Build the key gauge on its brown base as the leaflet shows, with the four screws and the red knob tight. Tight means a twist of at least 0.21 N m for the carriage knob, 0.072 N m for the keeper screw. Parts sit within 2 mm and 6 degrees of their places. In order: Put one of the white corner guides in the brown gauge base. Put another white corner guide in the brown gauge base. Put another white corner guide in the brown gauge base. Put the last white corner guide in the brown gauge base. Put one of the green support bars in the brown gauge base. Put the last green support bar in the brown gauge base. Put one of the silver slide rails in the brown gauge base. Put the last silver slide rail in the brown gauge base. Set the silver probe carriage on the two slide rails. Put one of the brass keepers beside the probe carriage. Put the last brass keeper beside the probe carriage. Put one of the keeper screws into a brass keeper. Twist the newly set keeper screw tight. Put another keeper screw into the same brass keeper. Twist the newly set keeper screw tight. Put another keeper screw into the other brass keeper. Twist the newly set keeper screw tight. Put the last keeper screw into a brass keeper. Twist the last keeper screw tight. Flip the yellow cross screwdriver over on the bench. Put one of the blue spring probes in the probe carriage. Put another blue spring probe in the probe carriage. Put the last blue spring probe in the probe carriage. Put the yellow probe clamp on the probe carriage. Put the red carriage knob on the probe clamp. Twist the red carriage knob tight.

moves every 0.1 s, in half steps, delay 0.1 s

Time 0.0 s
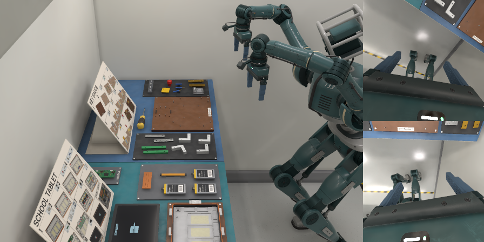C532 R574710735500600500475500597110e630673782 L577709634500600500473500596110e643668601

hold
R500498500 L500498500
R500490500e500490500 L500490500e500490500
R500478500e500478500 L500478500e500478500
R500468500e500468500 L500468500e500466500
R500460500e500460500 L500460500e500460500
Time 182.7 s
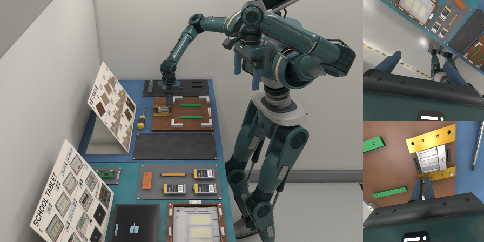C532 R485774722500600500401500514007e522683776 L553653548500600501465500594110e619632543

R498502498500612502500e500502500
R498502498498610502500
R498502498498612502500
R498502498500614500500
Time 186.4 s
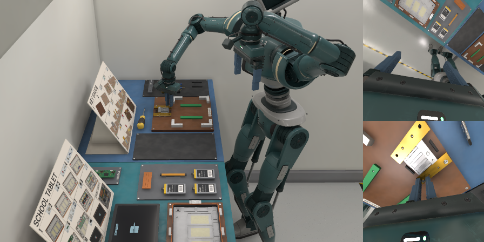C532 R484773722500600500409500542012e522683776 L552653548500600501465500594110e619632543

R500500500500388500500
R500500500500386500500
R500500500500388500500
R500500500500388500500
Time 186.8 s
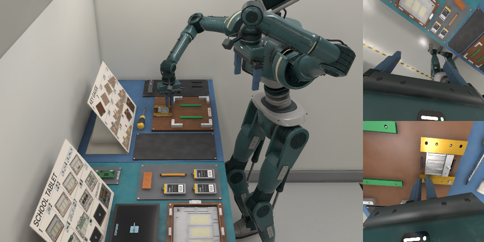C532 R484773721500600500408500461012e522682775 L552653548500600501465500594110e619632543

R500500500500388500500
R500500500500388500500
R500500500500388500500
R500500500500388500500e496494498
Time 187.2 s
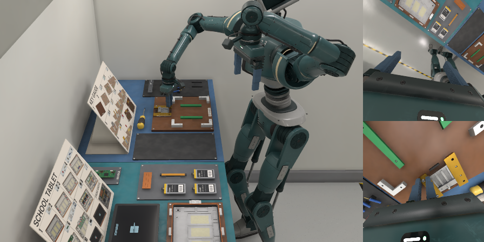C532 R484773722500600500466500406012e521682775 L552653548500600501465500594110e619632543

R500500500500388500500
R500500500500388500500
R500502500500392500500
R500502500500432500500
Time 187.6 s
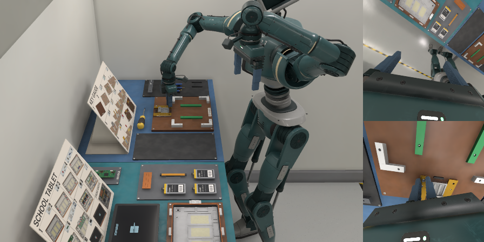C532 R484773722500600500545500411012e521681775 L552653548500600501465500594110e619632543

R500502500500476500500
hold
R500500500500500500488
R500500500
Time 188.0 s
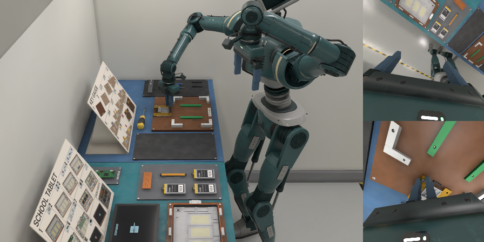C532 R484774721500600500570500429012e521681775 L552653548500600501465500594110e619632543

hold
hold
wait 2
R500500500500546500500
R500500500500592500500e500500500
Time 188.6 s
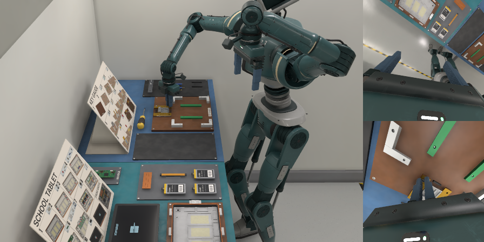C532 R484774721500600500570500429008e521681775 L552653548500600501465500594110e619632543

R500500500500610500500
R500500500500612500500
R500500500500614500500
R500500498500612500500e500500500
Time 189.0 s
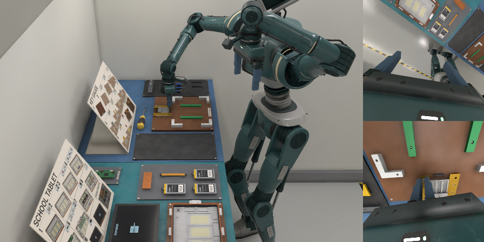C532 R484774722500600500504500400008e521682775 L552653548500600501465500594110e619632543

R500500498500612502500
R500500498500612502500
R500500498500612500500
R500500498498614500500
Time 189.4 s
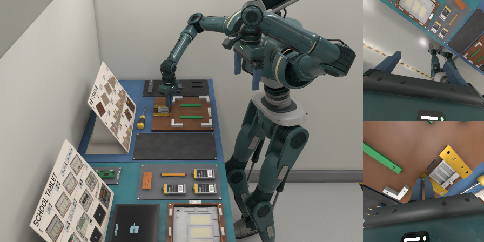C532 R484774722500600501430500429008e522682775 L552653548500600501465500594110e619631543

R500500498498612500500e500500500
R500500498500612500500
R498500498500614500500
R498500498500614500500
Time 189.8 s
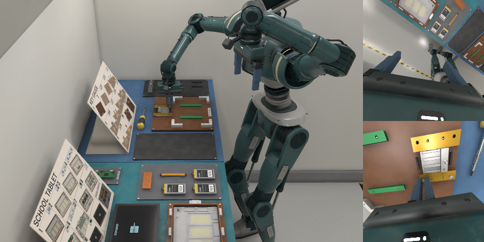C532 R485774722500600500400500503008e522683776 L552653548500600501465500594110e619632543

R498500498500612502500
R498500498500612502500
R498500498500614502500e500500500
R498500498500614502500
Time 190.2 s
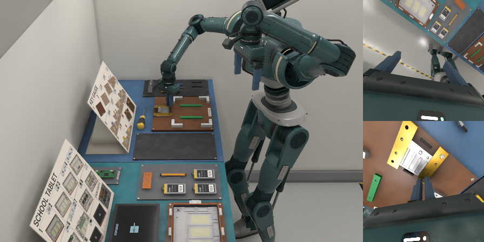C532 R485774722500600500434500575008e523684776 L552653548500600501465500594110e619632543

R496500498500612502500
R496500498500612502500
R496500498500614502500
R496502500500612502500e500502500
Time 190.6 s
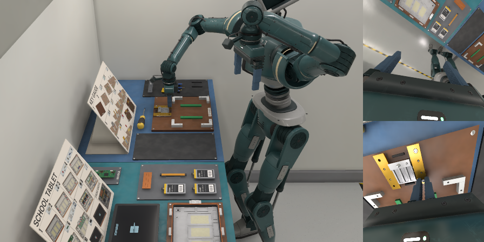C532 R485774722500600501511499599008e523685776 L553653548500600501465500594110e619631543

R498500500500614502500
R498500500500614502500
R498500500500612502500
R498502500500612502500
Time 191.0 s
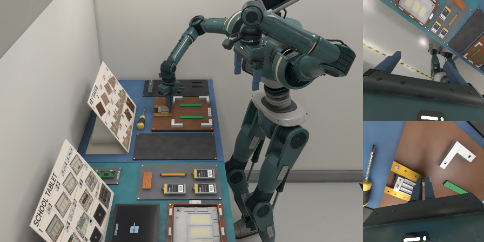C532 R485774721500600501581499559008e523686776 L552653548500600501465500594110e619632543

R498502500500614502500e500500500
R498500500500606502510
R498500500500568500504
hold
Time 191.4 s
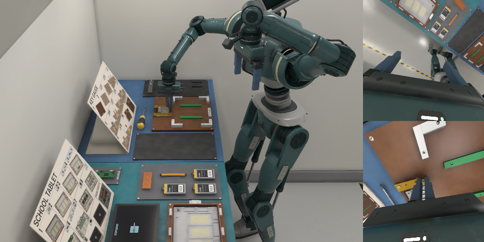C532 R484774721500600500599500483011e524686776 L552653548500600501465500594110e619632543

hold
hold
hold
R500498500500454500500
R500498500500410500500
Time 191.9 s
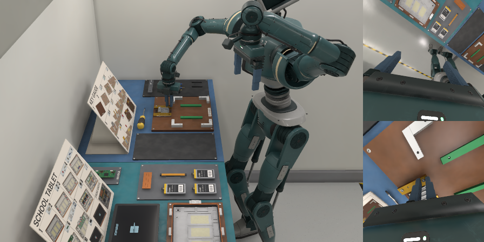C532 R484774721500600500596500473012e524686776 L552653548500600501465500594110e619632543

R500498500500388500500
R500498500498388500500
R500498500498388500500e496490500
R500500500500388500500
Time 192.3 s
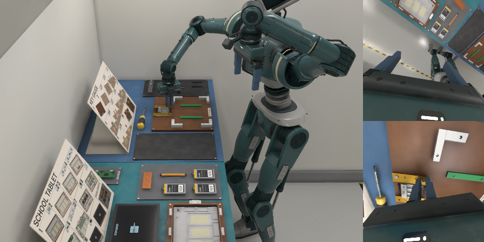C532 R484773721500600500590500543012e524686776 L552653548500600501465500594110e619632543

R500500500500388500500
R500500500500386500500
R500500502500386500500
R500500502500386500500
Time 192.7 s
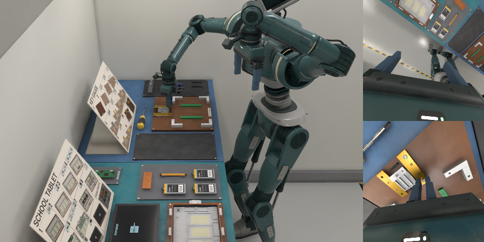C532 R484773721500600500530500596012e523685776 L552653548500600501465500594110e619632543

R500500500500388500500
R500500500500388500500e494490497
R500500500500386500500
R500500500500388500500
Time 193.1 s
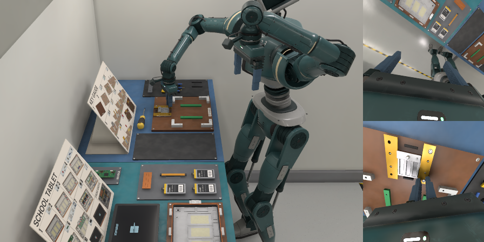C532 R484773722500600500450500586012e523684776 L552653548500600501465500594110e619632543

R500500500500388500500
R500500500500386500500
R500500500500386500500
R500500500500386500500
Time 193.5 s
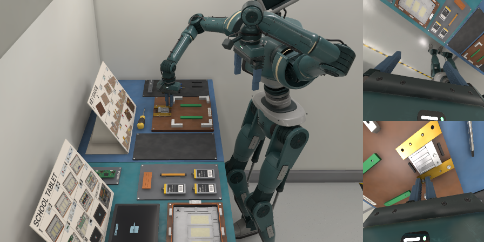C532 R484773722500600500402500522012e522683776 L552653548500600501465500594110e619632543

R500500500500388500500e494490497
R500500500500390500500
R500500500500388500500
R500500500500386500500
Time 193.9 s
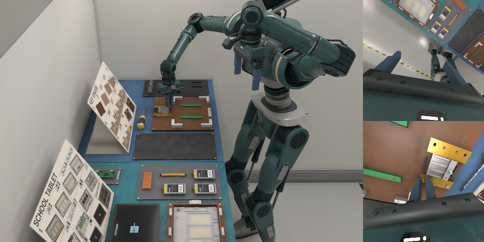C532 R484773722500600500418500443012e521682775 L552653548500600501465500594110e619632543

R500500500500386500500
R500500500500388500500
R500500500500388500500
R500500498500388500500
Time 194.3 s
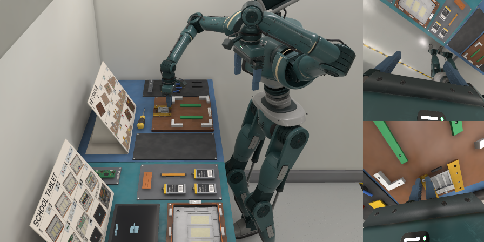C532 R484773722500600500486500401012e521682775 L552653548500600501465500594110e619632543

R500502498500386500500e494490497
R500504500500394500500
R498502500500434500500
R500502502500476500500
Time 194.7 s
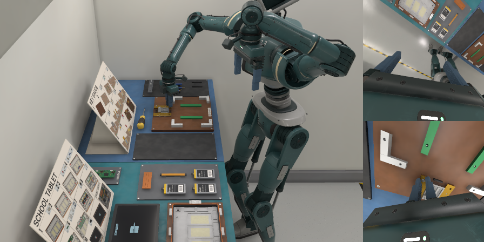C532 R484774721500600500562500421012e520680775 L552653548500600501465500594110e619632543

hold
R500500500500500500488
hold
R500500500
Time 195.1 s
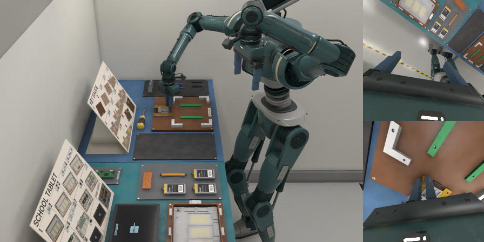C532 R484774721500600500570500429009e520681775 L552653548500600501465500594110e619632543

hold
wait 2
R500500500500546500500
R500500500500592500500
R500500500500610500500
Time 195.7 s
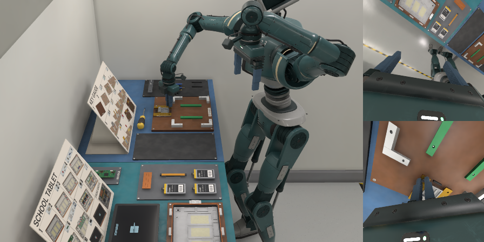C532 R484774721500600500561500421007e520681775 L552653548500600501465500594110e619632543

R500500500500614500500
R500500500500614500500
R500500498500612500500
R500500498500612502500e500498500
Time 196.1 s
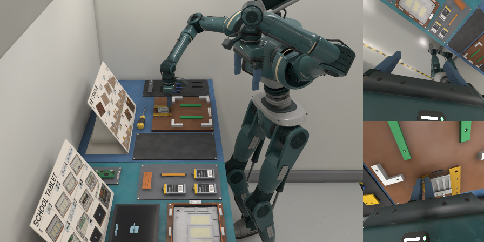C532 R484774722500600500483500401007e521682775 L552653548500600501465500594110e619632543

R500500498500612502500
R500500498500612500500
R500500498498612500500
R500500498498614500500
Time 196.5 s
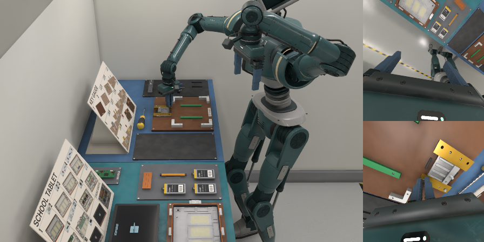C532 R484774722500600500417500445007e522682775 L552653548500600501465500594110e619632543

R500500498500612500500
R498500496500612500500e496498498
R498500496500614500500
R498500496500612502500
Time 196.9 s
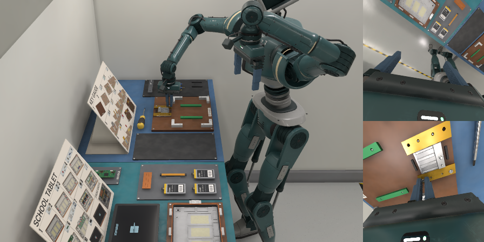C532 R485774722500600500403500524007e522683776 L552653548500600501465500594110e619632543

R498500498500612502500
R498500498498612502500
R498500498498612502500
R496500498500612502500
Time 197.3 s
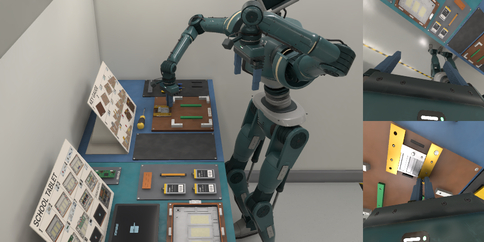C532 R485774722500600501452500587007e523684776 L552653548500600501465500594110e619632543

R496500498500612500500
R496500498500612500500e500500500
R496500500500612502500
R496500500500612502500
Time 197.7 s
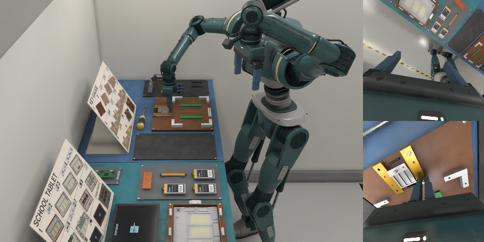C532 R485774722501600500531499595007e523685776 L553653548500600501465500594110e619632543

R498500500500612502500
R498500500500614502500
R498500500500614502500e500500500
R498500500500612502500
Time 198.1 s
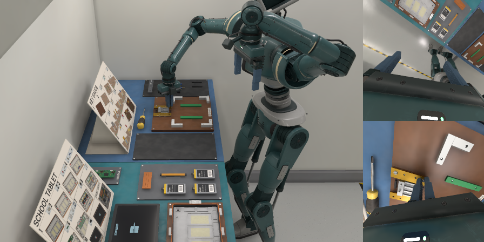C532 R485774721500600500591500542007e524686776 L552653548500600501465500594110e619632543

R498500500500606500510
R498500500500568500505
hold
hold
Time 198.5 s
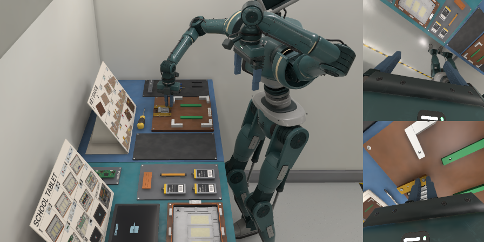C532 R484774721500600500597500474012e524687776 L552653548500600501465500594110e619632543

hold
hold
R500498500500454500500
R500496500500408500500
R500496500500388500500
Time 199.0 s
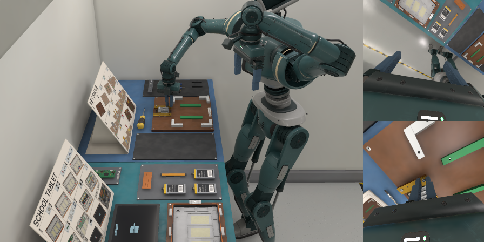C532 R484774721500600500599500484012e524687776 L552653548500600501465500594110e619632543

R502498502500388500500e496490500
R502500502500388500500
R500498500500388500500
R500500500500390500500
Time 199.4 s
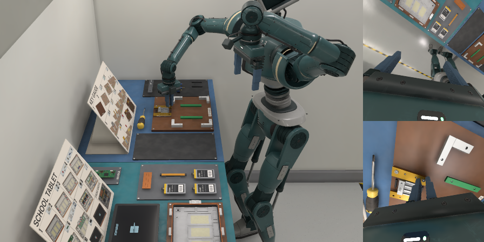C532 R484773722500600500579500562012e523685776 L552653548500600501465500594110e619632543

R498500500500386500500
R500500500500388500500
R500500500500388500500e494492497
R500500500500388500500
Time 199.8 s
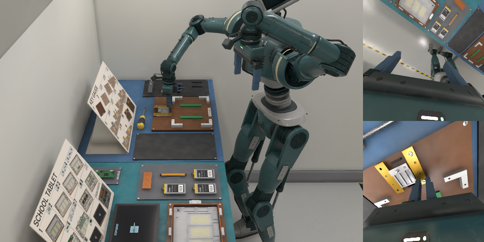C532 R484773721500600500509500600012e523685776 L552653548500600501465500594110e619632543

R498500500500388500500
R500500500500388500500
R500500500500388500500
R500500500502388500500
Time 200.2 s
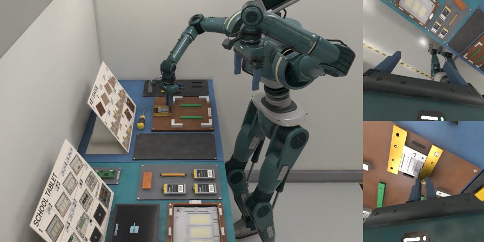C532 R484773721500600500433500574012e523684776 L552653548500600501465500594110e619632543

R500500500502388500500
R500500500500388500500e496494498
R500500500500388500500
R500500500500388500500
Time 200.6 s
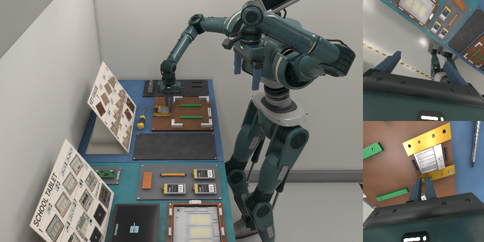C532 R484773721500600500400500502012e522683776 L552653548500600501465500594110e619632543

R500500500500386498500
R500500500500386500500
R500500500500386500500e496494498
R500500500500388500500
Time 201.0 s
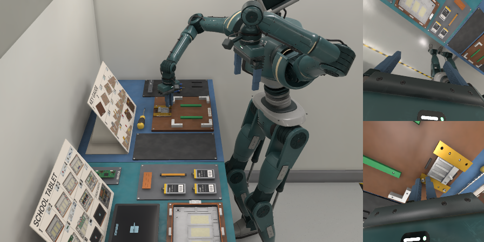C532 R484773721500600500431500427012e522683776 L552653548500600501465500594110e619632543

R500500500500388500500
R500500500500386500500
R500500500500386500500
R500502500500386500500e494490497
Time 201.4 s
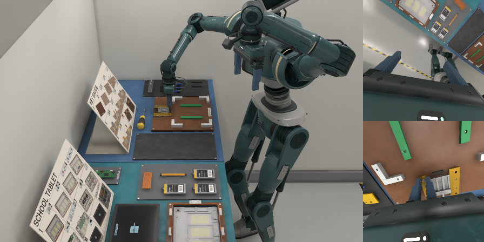C532 R484773722500600500506500400012e521682775 L552653548500600501465500594110e619632543

R500504500500396500500
R500502500500434500500
R500502500
hold
